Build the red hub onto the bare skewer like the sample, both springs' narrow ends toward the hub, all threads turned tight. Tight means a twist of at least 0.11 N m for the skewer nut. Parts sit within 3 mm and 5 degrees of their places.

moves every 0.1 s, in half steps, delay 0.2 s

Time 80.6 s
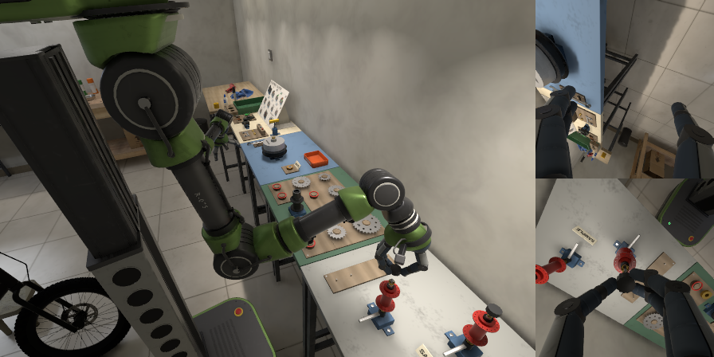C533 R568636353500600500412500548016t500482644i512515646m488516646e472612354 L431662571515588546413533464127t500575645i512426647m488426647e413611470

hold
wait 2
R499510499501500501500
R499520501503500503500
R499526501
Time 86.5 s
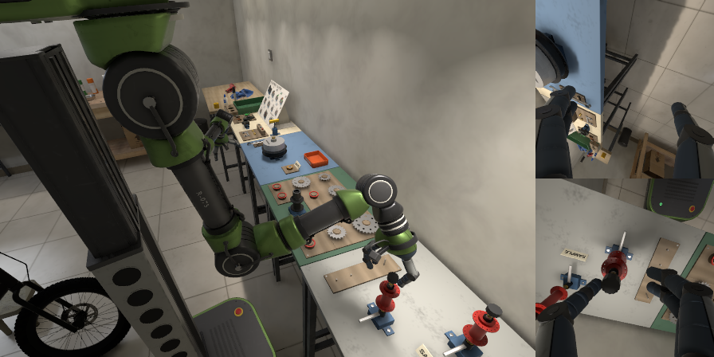C533 R564644357500600500437500578061t500460646i512538646m488538646e472612355 L431662572514588546413533464127t500575645i512426647m488426647e413611470

R455500529t500505499
R474500544
R499500552t500509499
R527498544t500507499
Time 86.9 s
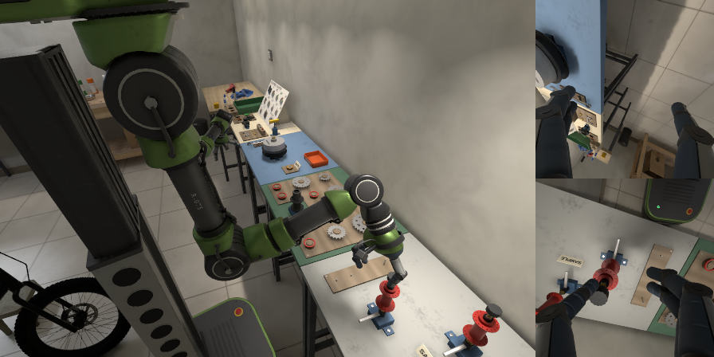C533 R556644360499600500438500578063t500458646i512538646m488538646e465613355 L431662571515588546413533464127t500575645i512426647m488426647e413611470

R547500524t500503500
R549500495t500500501
R539500471t500498501
R515498453t500496500
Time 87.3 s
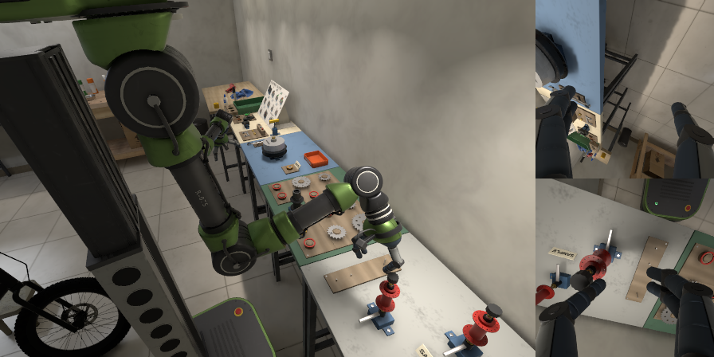C533 R563644366499600500437500578055t500466645i512538646m488538646e472612357 L431662572514588545413533464127t500575645i512426647m488426647e413611470

R494498446t500494500
R470500454t500493500
R447500468t500496500
R443500498
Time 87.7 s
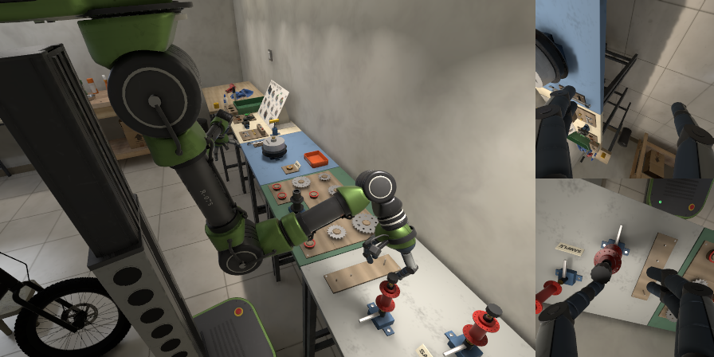C533 R565644359500600500436499577063t500458645i512538646m488538646e472612356 L431662572514588545413533464127t500575645i512426647m488426647e413611470

R454498525t500504500
R476500544t500505500
R501500554t500506500 L503502503
R527500544t500507500
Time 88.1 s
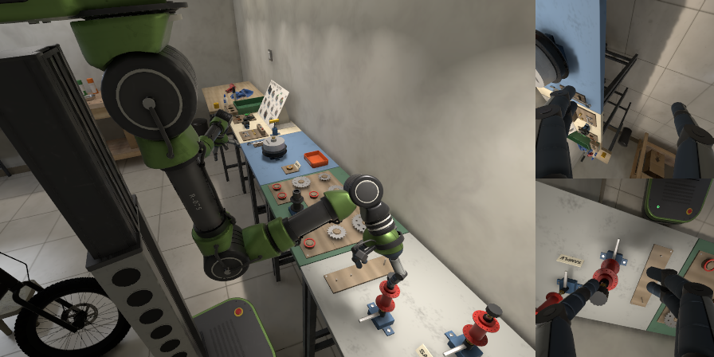C533 R556644360499600500438500578064t500456645i512538646m488538646e466613355 L431662571515588546413533464127t500575645i512426647m488426647e413611470

R548500525
R549502495
R541500470t500497500
R516500452t500496500
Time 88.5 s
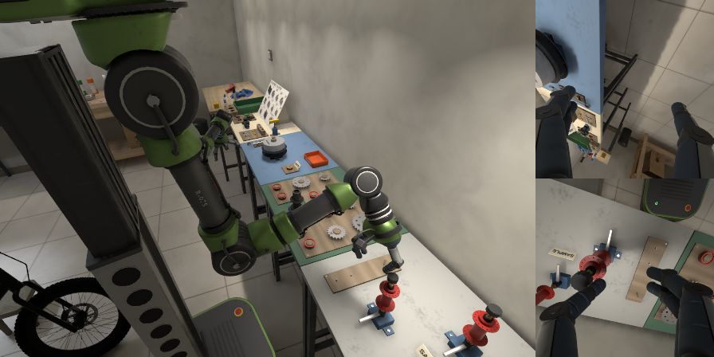C533 R563644366499600500437500578055t500465645i512538646m488538646e472612357 L431662572514588545413533464127t500575645i512426647m488426647e413611470

R494498446t500495501
R468498455t500494501
R447500474
R445500502
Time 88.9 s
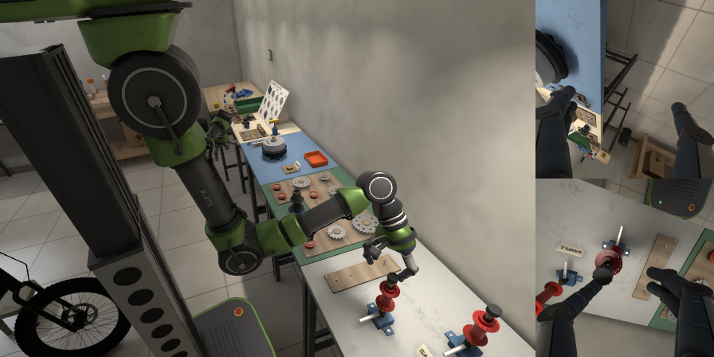C533 R565644359500600500437499577063t500458646i512538646m488538646e472612356 L431662572514588545413533464127t500575645i512426647m488426647e413611470

R455500526t500504499
R476500544t500506499
R501500551t500507499
R527498544t500507500
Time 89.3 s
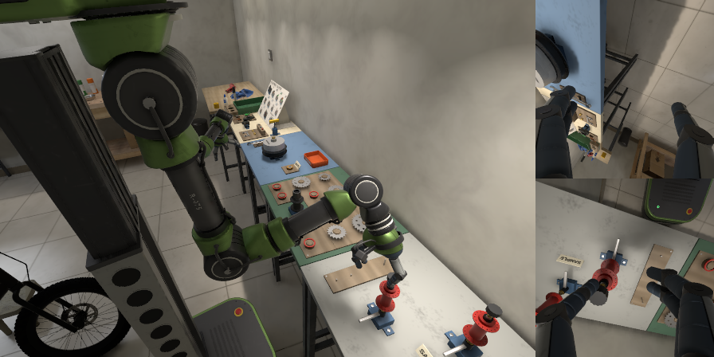C533 R556644361499600500438500578062t500459645i512538646m488538646e466613355 L431662571515588546413533464127t500575645i512426647m488426647e413611470

R548498525
R548500497
R539502471t500497500
R515500453t500496500
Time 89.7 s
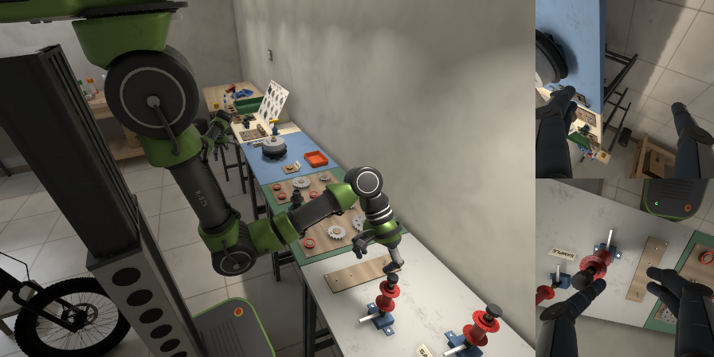C533 R564644365499600500437500578055t500466645i512538646m488538646e472612357 L431662572514588545413533464127t500575645i512426647m488426647e413611470

R497498446t500494500
R487498456t500493501
Rt500497500
hold
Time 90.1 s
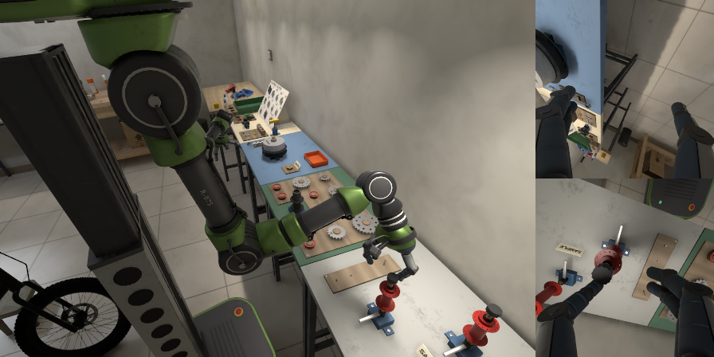C533 R565644359499600500437499577062t500459645i512538646m488538646e472612356 L431662572514588545413533464127t500575645i512426647m488426647e413611470

Rt500501500
Rt500502500
hold
Rt500503500
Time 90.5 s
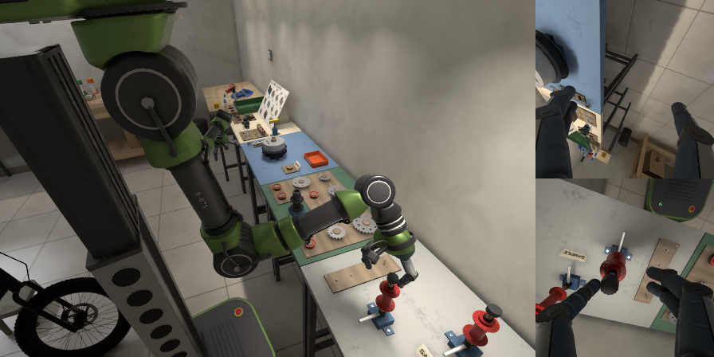C533 R564644357499600500437499578063t500458645i512538646m488538646e472612355 L431662571515588546413533464127t500575645i512426647m488426647e413611470

R497500497
Rt500504500
Rt500504500
R487500499t500504500
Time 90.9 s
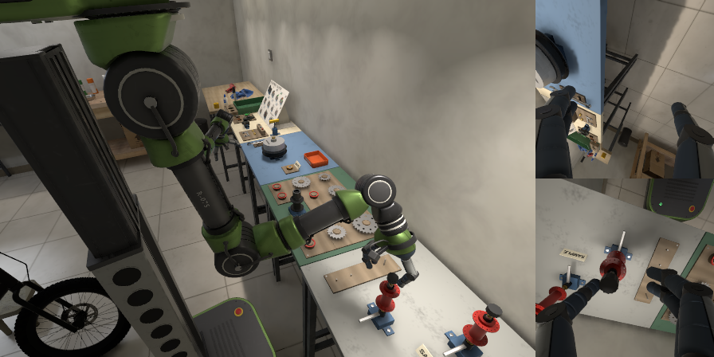C533 R564644357500600500437499578062t500459646i512538646m488538646e472612355 L431662571514588546413533464127t500575645i512426647m488426647e413611470

R469500498t500504500
R456500505t500505500
R454500519
R465500536t500509499
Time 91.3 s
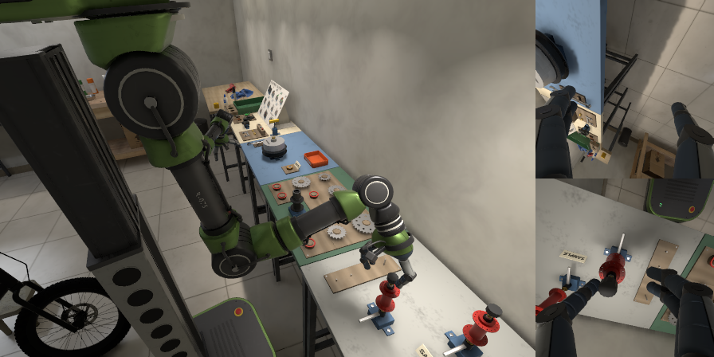C533 R561644357500600500437500578064t500456646i512538646m488538646e468613355 L431662571514588546413533464127t500575645i512426647m488426647e413611470

R486498551t500510499
R515498551
R539500535
R547500507t500498500
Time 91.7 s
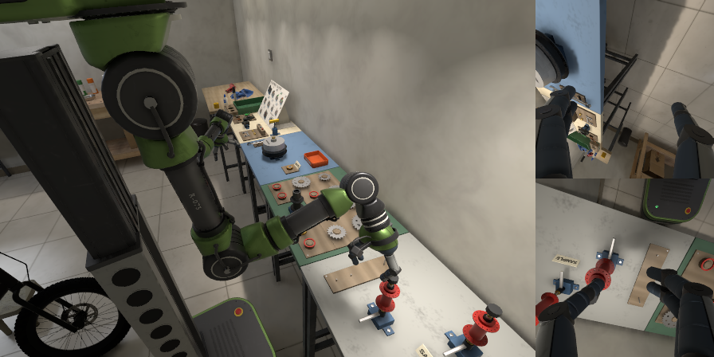C533 R557644364500600500438500578055t500465645i512538646m488538646e467613355 L431662571515588546413533464127t500575645i512426647m488426647e413611470

R544500481t500496500
R526498462t500495500
R504500448t500494501
R482498449t500493501
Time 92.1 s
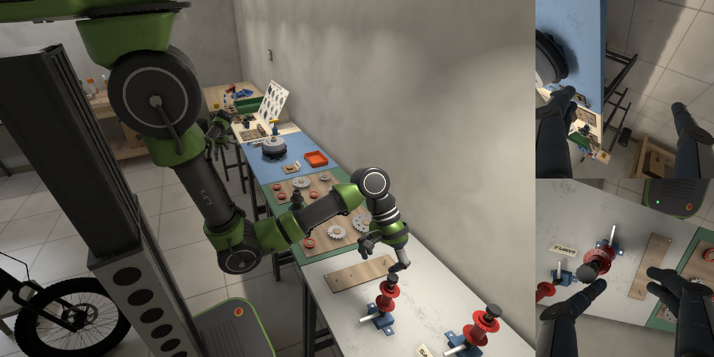C533 R565644364499600500437499578055t500466645i512538646m488538646e473612357 L431662572514588545413533464127t500575645i512426647m488426647e413611470

R456500457t500493501
R443500484
R446500512t500503500
R464500537t500505500
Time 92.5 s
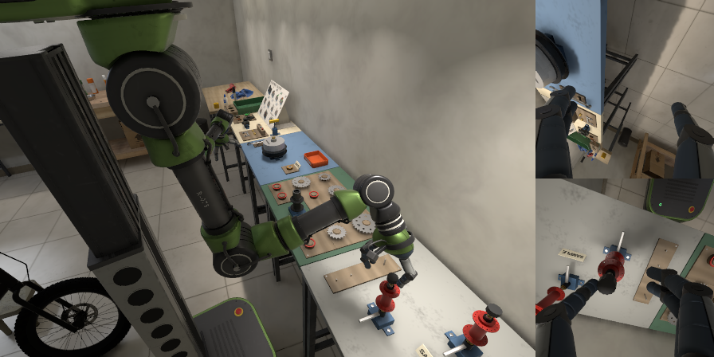C533 R561644357500600500437499578066t500455646i512538646m488538646e468613355 L431662571515588546413533464127t500575645i512426647m488426647e413611470

R488500552t500506500
R502500552t500506500
R506498540t500504500
R516500524
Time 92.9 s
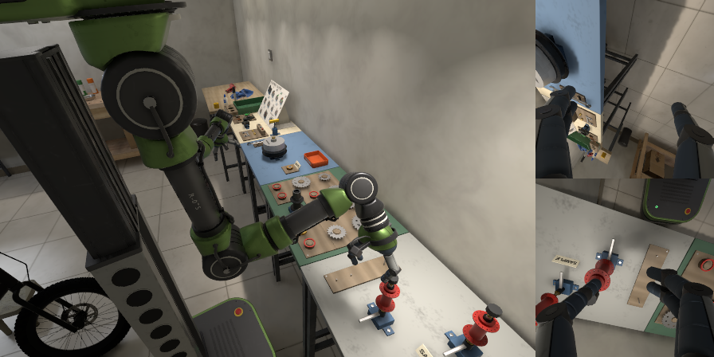C533 R556644364500600500438500578060t500461646i512538646m488538646e466613355 L431662571515588546413533464127t500575645i512426647m488426647e413611470

R538500515t500500499
R555498498t500499500
R559498471
R545498440
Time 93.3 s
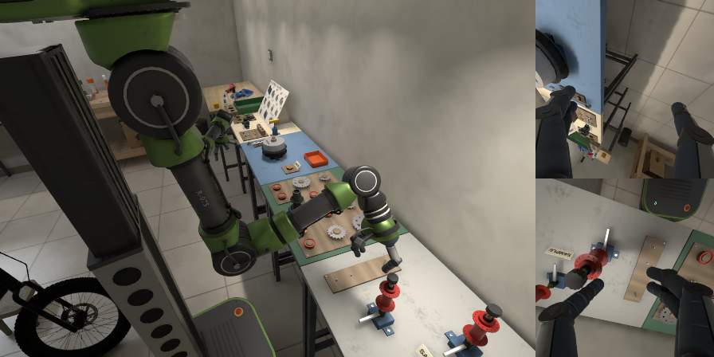C533 R562645368499600500437499578059t500462645i512538646m488538646e472612357 L431662572514588545413533464127t500575645i512426647m488426647e413611470

R522498415
R505498418
R495498445
hold
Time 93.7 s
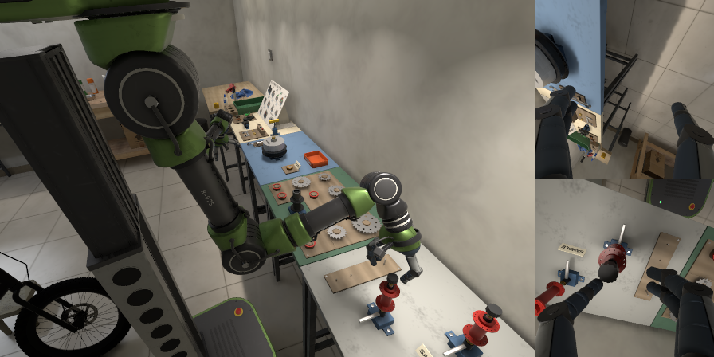C533 R568644356499600501437499578060t500461646i512538646m488538646e475611356 L431662572514588545413533464127t500575645i512426647m488426647e413611470

hold
hold
hold
R500502500500456500500t500504500i500496500m500496500
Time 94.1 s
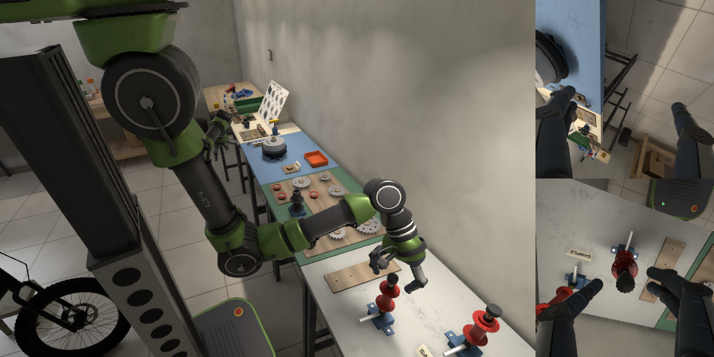C533 R567644353499600500437499578060t500461646i512538646m488538646e474612355 L431662572515588546413533464127t500575645i512426647m488426647e413611470

R500502497499420499500t500505500i500495500m500495500
R500500497499426499500t500505500m500495500
Rt500505500i500495500m500495500
R499498499500486497500t500505500i500495500m500495500
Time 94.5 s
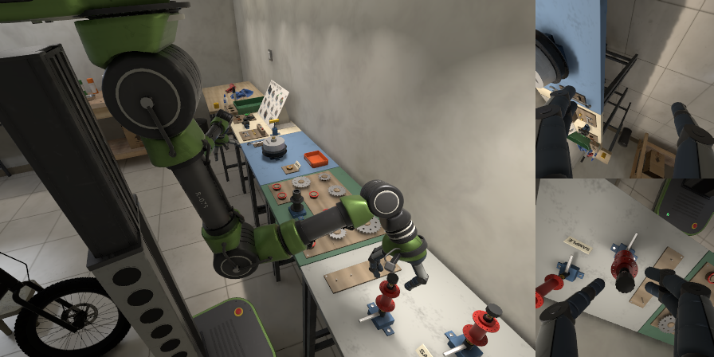C533 R568645353499600500415499553052t500465646i512534646m488534647e470612354 L431662572514588546413533464127t500575645i512426647m488426647e413611470

Rt500505500i500495500m500495500
Rt500506500i500495500m500495500
Rt500506500i500495500m500495500
R499498499t500506500i500495500m500495500
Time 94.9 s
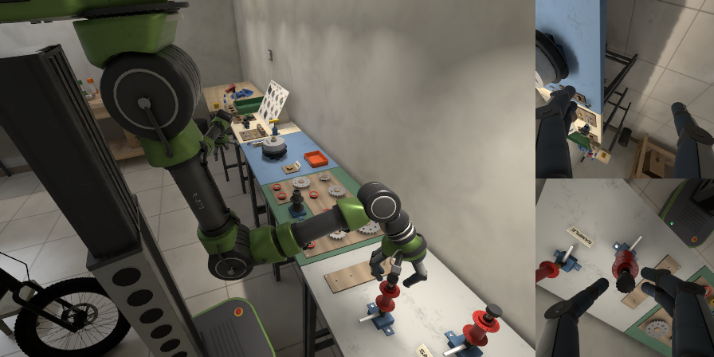C533 R568645353500600499412500548041t500471646i512529646m488529647e469612354 L431662572514588545413533464127t500575645i512426647m488426647e413611470

Rt500506500i500495500m500495500
Rt500506500i500495500m500495500
Rt500506500i500495500m500495500
Rt500506500i500495500m500495500
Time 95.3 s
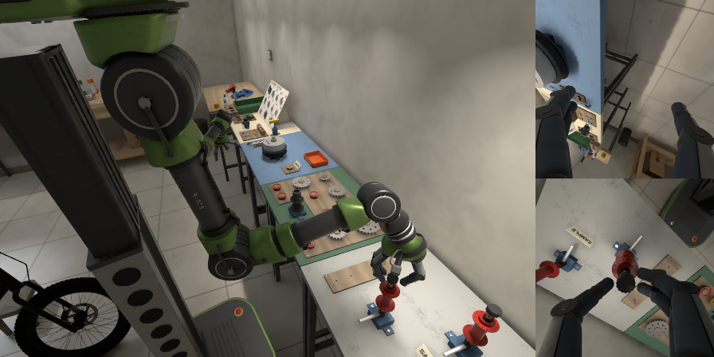C533 R568644353500600500412500548028t500478646i512523646m488523647e469612354 L431662572515588546413533464127t500575645i512426647m488426647e413611470

Rt500506500i500495500m500495500
Rt500500499i500495500m500495500
Ri500498500m500495500
Rt500507498i500497499m500497499
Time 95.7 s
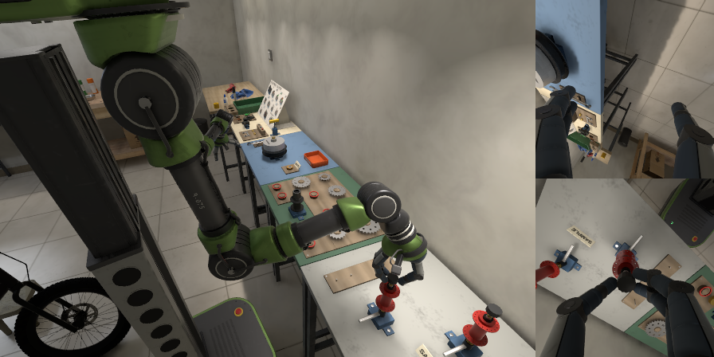C533 R568645353500600500412500548020t500481646i512518647m488517647e470612354 L431662572514588546413533464127t500575645i512426647m488426647e413611470

Rt500516495i500492497m500492497
Rt500522491i500487495m500488495
R499500499500504500500t500522491i500486495m500487495
R496500499501528501500t500522490i500485494m500485494
R496498499501556501500
R496498499500576500500
